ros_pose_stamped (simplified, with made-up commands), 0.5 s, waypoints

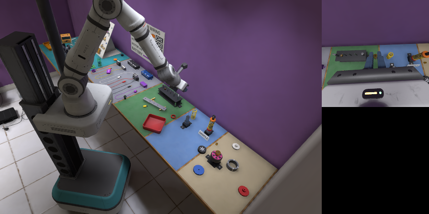R 584 202 197, 46 51 -72, 76 -65 3, 11. Base. Camera 527 -692 853, -5 74 -67, 99 13 7
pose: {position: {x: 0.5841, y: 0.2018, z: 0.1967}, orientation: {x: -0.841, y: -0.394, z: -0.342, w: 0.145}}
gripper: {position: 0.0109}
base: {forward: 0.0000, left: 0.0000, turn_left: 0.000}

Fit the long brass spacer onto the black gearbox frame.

pose: {position: {x: 0.5326, y: 0.3015, z: 0.1545}, orientation: {x: -0.749, y: -0.524, z: -0.341, w: 0.219}}
gripper: {position: 0.0075}
base: {forward: 0.0001, left: 0.0000, turn_left: 0.000}
